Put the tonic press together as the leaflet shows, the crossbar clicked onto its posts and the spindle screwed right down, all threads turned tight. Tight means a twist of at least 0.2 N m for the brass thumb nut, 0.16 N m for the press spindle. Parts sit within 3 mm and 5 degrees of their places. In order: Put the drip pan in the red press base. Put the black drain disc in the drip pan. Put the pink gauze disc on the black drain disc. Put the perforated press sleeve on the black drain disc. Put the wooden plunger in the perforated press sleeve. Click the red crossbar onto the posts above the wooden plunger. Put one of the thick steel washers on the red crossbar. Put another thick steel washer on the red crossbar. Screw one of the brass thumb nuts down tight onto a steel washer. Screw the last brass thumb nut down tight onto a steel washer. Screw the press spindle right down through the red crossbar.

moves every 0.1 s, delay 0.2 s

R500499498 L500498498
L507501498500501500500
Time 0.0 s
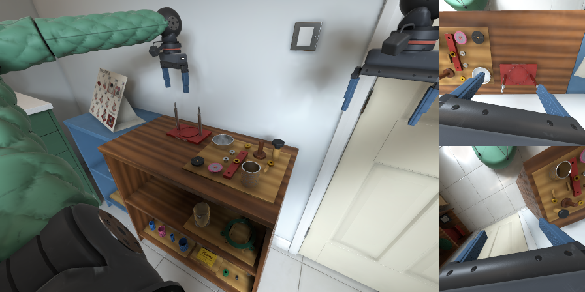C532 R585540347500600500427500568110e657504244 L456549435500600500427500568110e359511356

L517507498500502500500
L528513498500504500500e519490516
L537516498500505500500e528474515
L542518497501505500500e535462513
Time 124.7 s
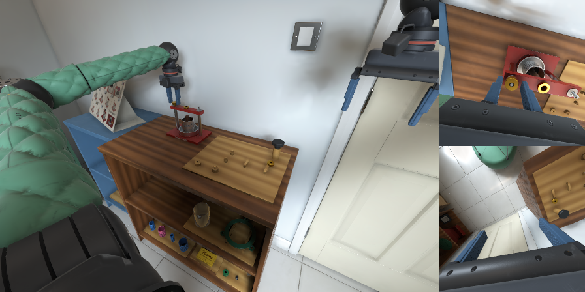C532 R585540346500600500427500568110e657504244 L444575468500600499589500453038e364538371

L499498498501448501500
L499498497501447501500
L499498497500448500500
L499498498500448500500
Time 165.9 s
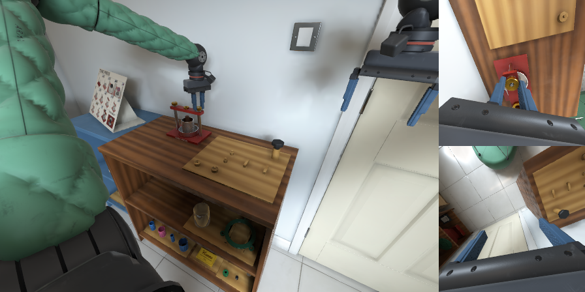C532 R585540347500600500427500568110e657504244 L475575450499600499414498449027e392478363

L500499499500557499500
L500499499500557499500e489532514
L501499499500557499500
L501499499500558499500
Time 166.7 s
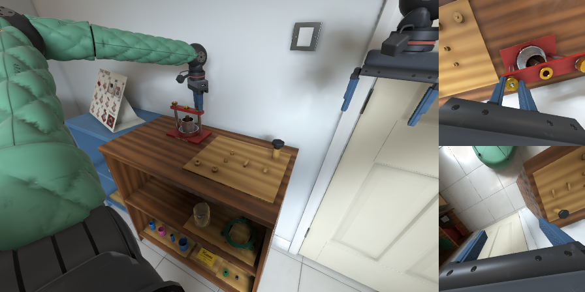C532 R585540347500600500427500568110e657504244 L475575450499600500457500590027e378502370

L501498499499557498500
L501498498499556499500
L501498498500558499500e503511507
L501498498500558499500
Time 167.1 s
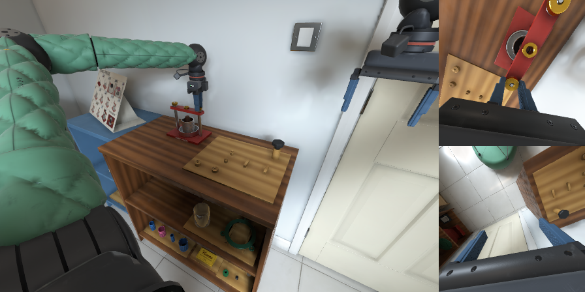C532 R585540347500600500427500568110e657504244 L475575450500600499537501593027e375512372

L500498498500558499500
L500498498499559498500
L501498498499558498500
L501498498500557499500
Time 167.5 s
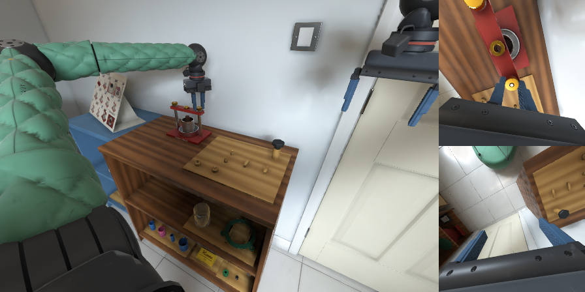C532 R585540346500600500427500568110e657504244 L475575450499600499594501535027e374517374

L500498498500557499500
L500498498500555499490
L500498498500488500500
L500498498
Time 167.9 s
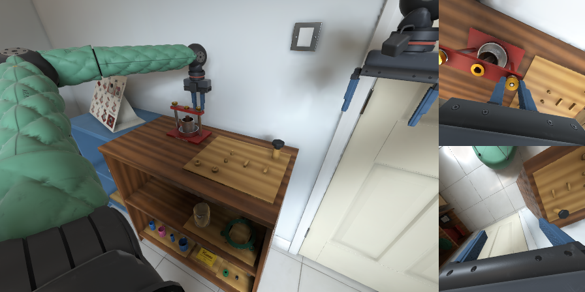C532 R585540346500600500427500568110e657504244 L475575450499600498589500454026e374521375

hold
hold
hold
L500498498
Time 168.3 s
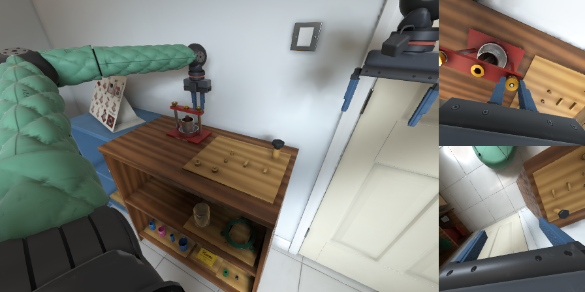C532 R585540346500600500427500568110e657504244 L475575450500600498593500463026e374521375

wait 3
L500498498500492500512
L500498498500483500500
L500498498500472500500
L500498498501463501500
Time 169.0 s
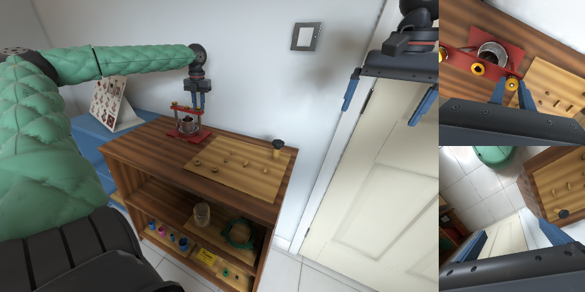C532 R585540346500600500427500568110e657504244 L475575450500600498596500471026e374521375

L499498498501460501500
L499497498500460501500
L499498498500460501500
L499498498500463501476
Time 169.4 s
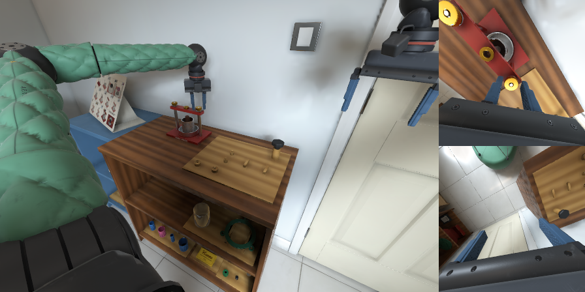C532 R585540346500600500427500568110e657504244 L475575450499600499597501523038e374518374

L500498498500483500500
L500498499500505500500
L499498499500511500500
L499498499500508500500
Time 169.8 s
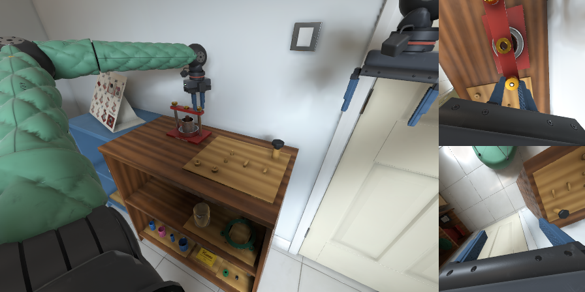C532 R585540346500600500427500568110e657504244 L475575450499600498582502557027e375515373

hold
hold
L500498499501511500500
L500498499500519500500
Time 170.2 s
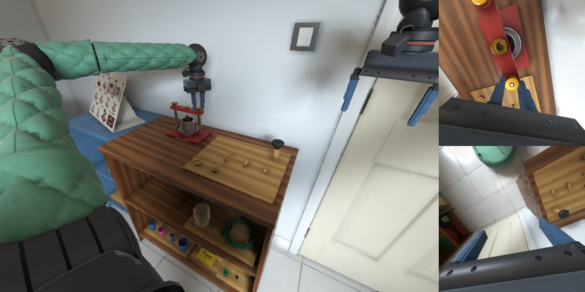C532 R585540347500600500427500568110e657504244 L475575450499600498587502550027e375516374

L500498499500522499500
L500498498500523499500
L500498498500523499500
L500498498500520500500
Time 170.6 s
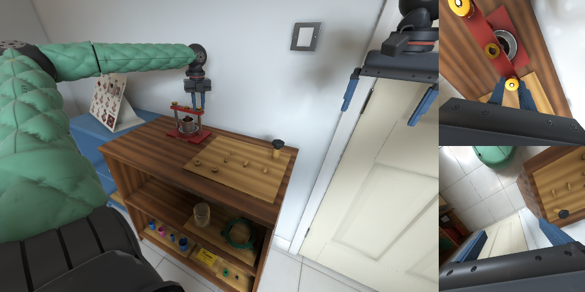C532 R585540347500600500427500568110e657504244 L475575450499600498596501527027e374517374

L500498498500513500500
hold
hold
L500498499500501500512
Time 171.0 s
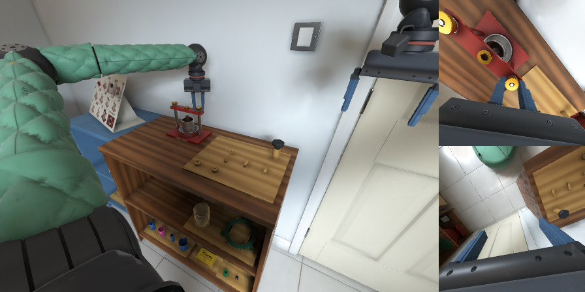C532 R585540346500600500427500568110e657504244 L475575450499600498600501504026e374519374

hold
hold
hold
L500496497
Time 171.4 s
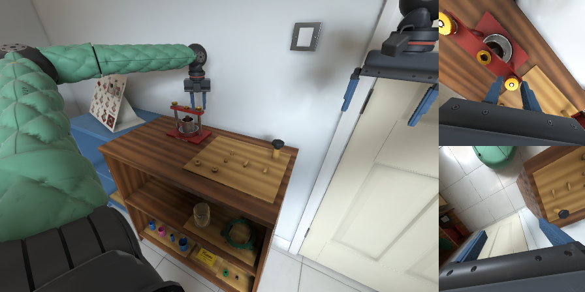C532 R585540347500600500427500568110e657504244 L475575450499600498600501504038e374519374

L502485496501498500500
L507475494501493500500
L524473485500481500500
L541478476500468500522
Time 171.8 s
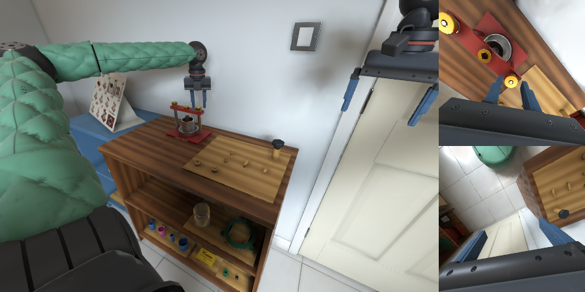C532 R585540346500600500427500568110e657504244 L476572450499600499600501506038e374518374

L552488471501459501500
L556498469501456501500
L556506468500455500500
L555508468500455499500e552458505
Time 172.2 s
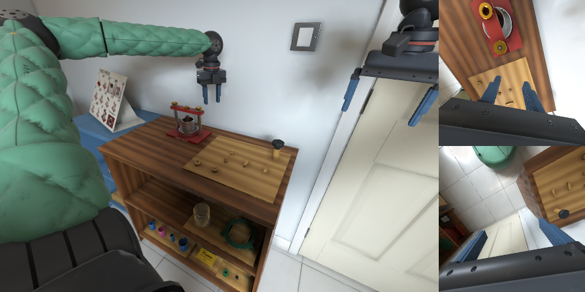C532 R585540346500600500427500568110e657504244 L493565440499600499585501552057e384502374

L555509468501455500500e557458503
L556508468501454500500e562461502
L557508467501454499500e565464501
L557508468500454499500e569465498
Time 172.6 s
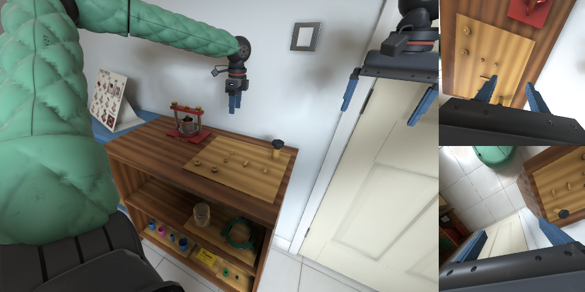C532 R585540347500600500427500568110e657504244 L517569427498600500534501594060e404483374

L553510470500457499500
L550513471500459499500e560488504
L547520473501462499500e548509517
L543528476500465499500e539525527
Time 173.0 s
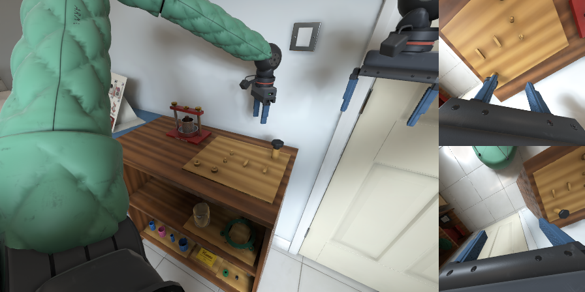C532 R585540347500600500427500568110e656504245 L540574414499600500470500595060e429467372

L530529483500475499500e527530528
L515525490500487499500e515530525
L505516495500495499500e505526520
L501509497e503521516
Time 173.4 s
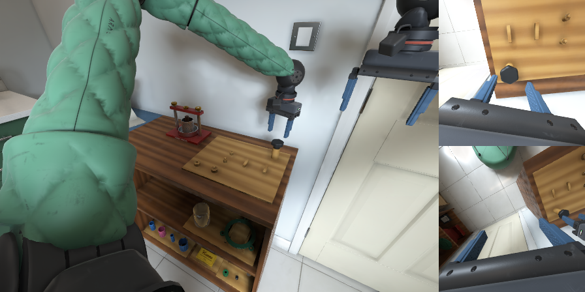C532 R584540347500600499427500568110e656504245 L555585406499600500432499574060e444472378

L500504498e504514511
Le506509507
hold
hold
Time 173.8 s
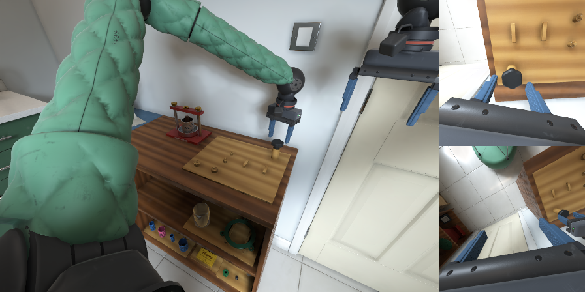C532 R584540346500600500427500568110e656504244 L556590405500600500431500572060e444479383

hold
L500503499e506510507
L499508499e505516511
L499511499e505519513
L500510499e505518512
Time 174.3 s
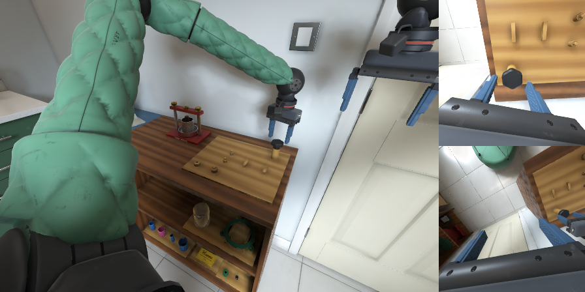C532 R584540347500600500427500568110e656504245 L556590405500600500431500572060e443480384

L500508499e504518512
L500503499e503516510
Le504511507
hold
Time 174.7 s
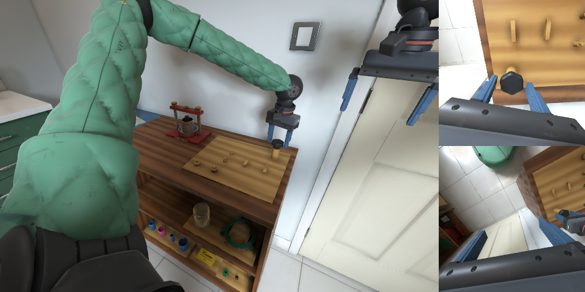C532 R584540347500600500427500568110e656504244 L556595405500600500431500572060e442486388

hold
hold
L500498499500500500480
hold
hold
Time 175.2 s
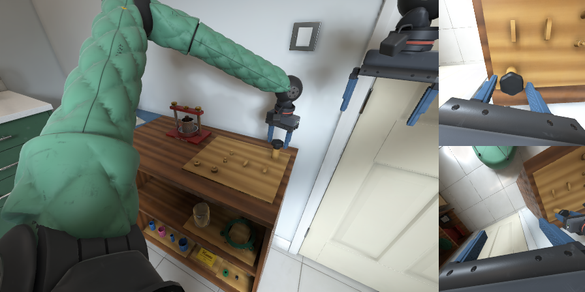C532 R584540347500600500427500568110e656504244 L556596405500600500431500572060e441488389

hold
hold
hold
L500489498
L500478498
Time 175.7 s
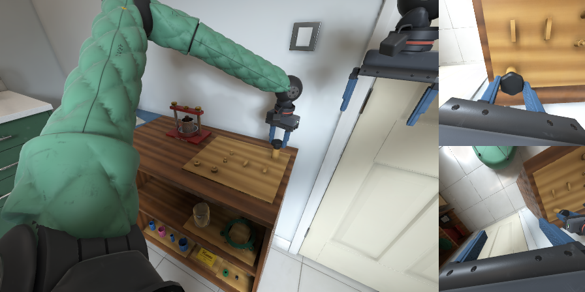C532 R584540347500600500427500568110e656504244 L556596405500600500431500572046e441488389

L500471498
L499469499
L493462503500496501500
L485456507500489501500
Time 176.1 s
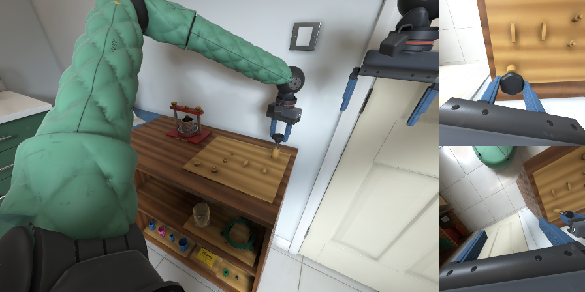C532 R584540346500600500427500568110e656504244 L556587405500600500431500572046e439486387

L471457514500479500500
L457464521501469500500
L448472527501463500500
L446478529500462501500
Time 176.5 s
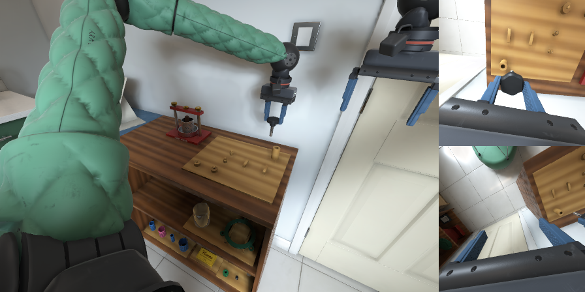C532 R584540347500600500427500568110e656504245 L547571410500600500416500554046e430481382

L445482529500461501500
L445483529500460501500e468504489
L444483528500460501500
L443483529500459501500
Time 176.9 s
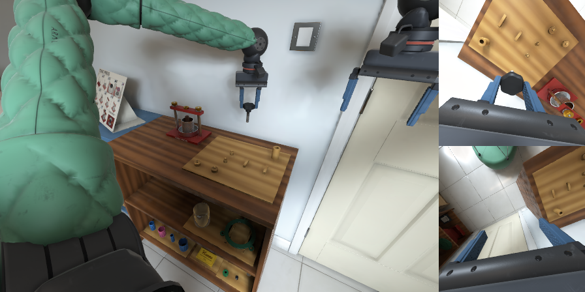C532 R585540347500600500427500568110e657504244 L524562423500600500400500501046e412480375

L443483530501459501500
L443483529501460501500
L443483530501459501500
L443483530500459501500
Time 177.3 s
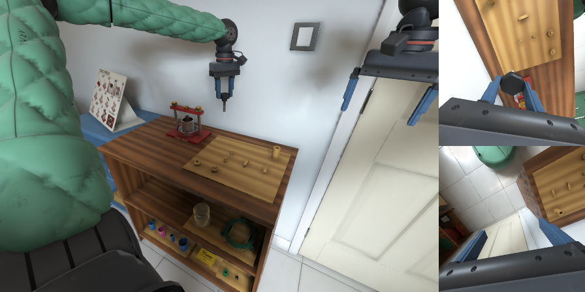C532 R585540347500600500427500568110e657504244 L501556436500600499417500444046e396481369

L443484530500459501500
L444488529501460501500
L446497528501461501500e498495494
L452507524500466501500
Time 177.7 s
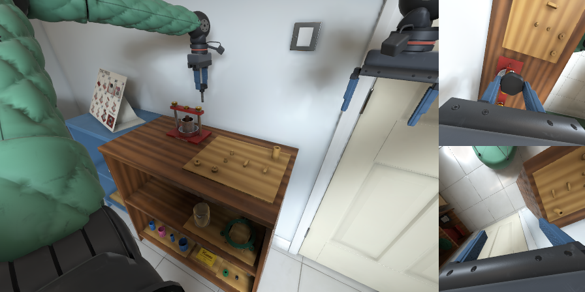C532 R585540347500600500427500568110e657504244 L477550449501600499463499407046e387481362

L468514516501478501500
L484517508501488501500
L494515502
L499508499
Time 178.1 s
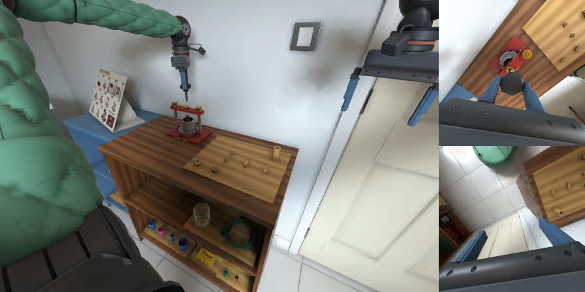C532 R585540347500600500427500568110e657504244 L460554459501600499504499400046e383480358

L500503498
hold
hold
hold
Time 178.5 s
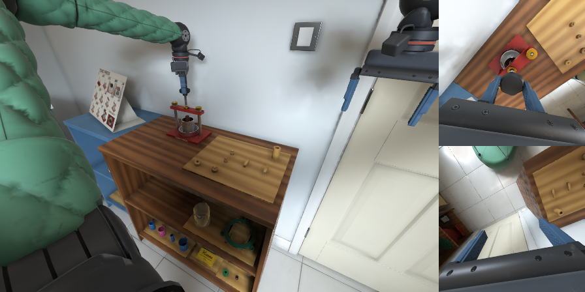C532 R585540346500600500427500568110e657504244 L459558459500600500506500400046e383481359

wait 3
L500498498
L500500498
L500502499
L500503499
L500503499
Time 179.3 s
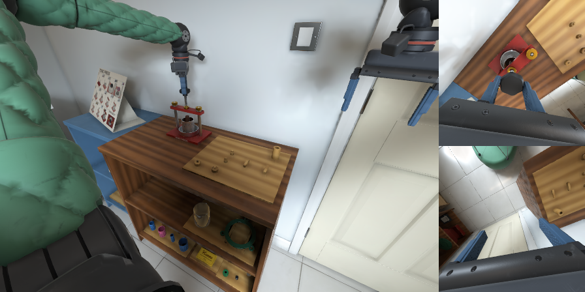C532 R585540347500600500427500568110e657504244 L459559459500600500506500400046e383482359

L500504498
L500504498
L500503498
L500503498
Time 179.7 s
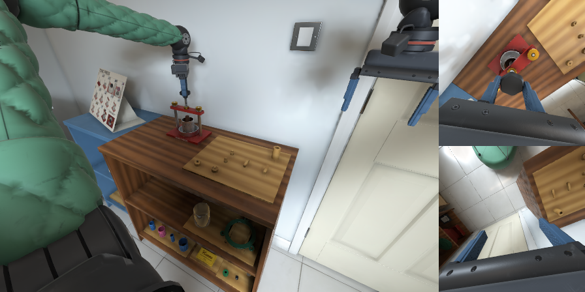C532 R585540347500600500427500568110e657504244 L459561459500600499506499400046e383483360

L500503498
L500503498
L500503498
L500504498
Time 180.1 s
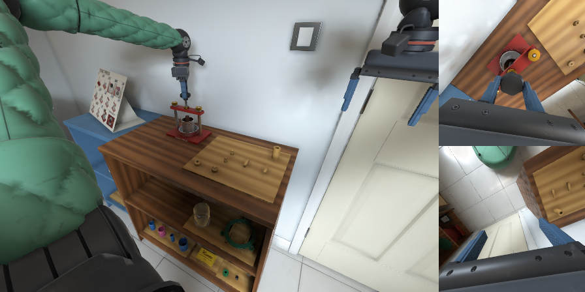C532 R585540347500600500427500568110e657504244 L459563459500600500506500400046e382484360

L500503499
L500503499
L500503498
L500504498
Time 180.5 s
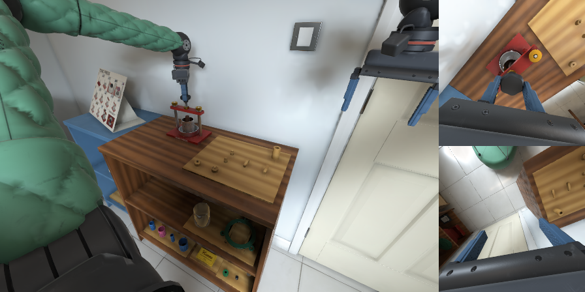C532 R585540347500600500427500568110e657504244 L459566459500600499506499400046e382484361

L500503498
L500503498
L500504498
L499502499
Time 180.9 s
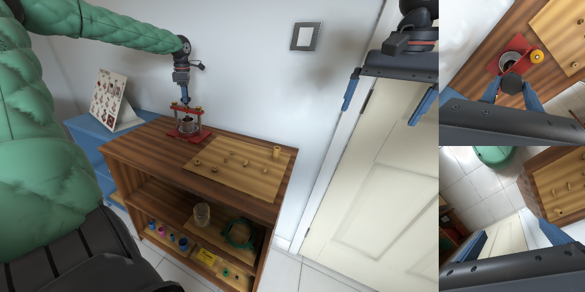C532 R585540347500600500427500568110e657504244 L459568459500600500506500400046e382485361

L500500499
L500498498
hold
hold
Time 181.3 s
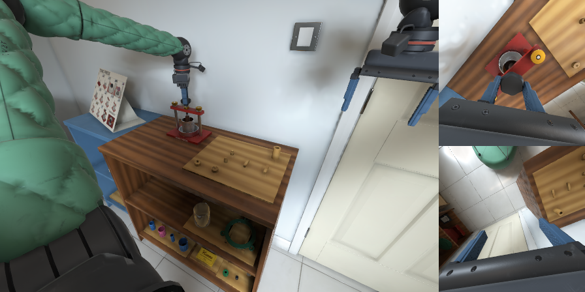C532 R585540347500600500427500568110e657504244 L459570459500600500506500400046e382486362

hold
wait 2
L500498499500508500506
L500498499500518500500
L500498499500533500500
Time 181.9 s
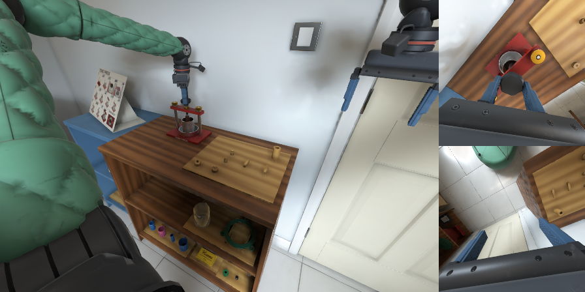C532 R585540347500600500427500568110e657504244 L459570459500600500505500400046e382486362

L501498499500546500500
L501498499500553499500e492528513
L501498498500554499500
L500498498500553499500
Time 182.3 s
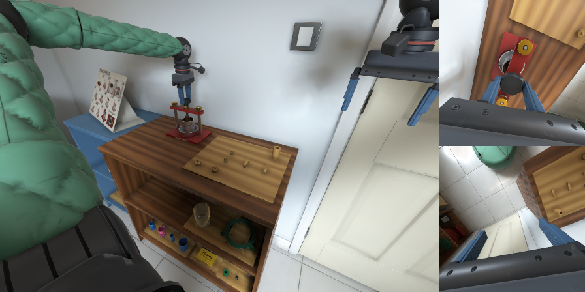C532 R585540347500600500427500568110e657504244 L459570459499600500453500412046e378493364

L500498498500554500500
L500498498500554500500e499522511
L501498498500554499500
L500498498500554499500
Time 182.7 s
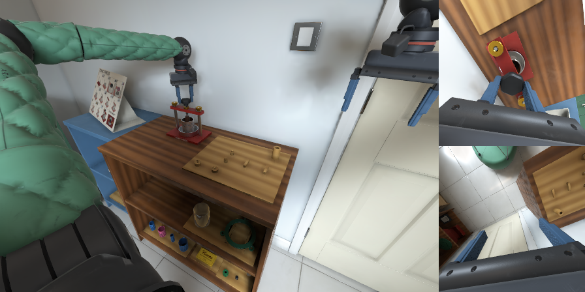C532 R585540346500600500427500568110e657504244 L459570459499600500404499471046e373504366

L500498498500554499500
L500498498500554500500
L500498498500553500500
L500498498499553499500
